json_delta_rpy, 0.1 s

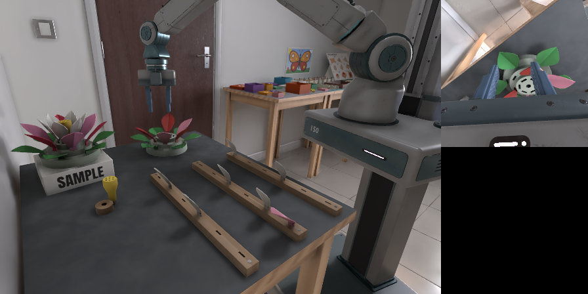R 585 -335 888, 2 11 -99, -96 27 1, 47. Base. Camera 699 497 1080, -35 -86 -37, -93 36 2

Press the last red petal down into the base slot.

{}
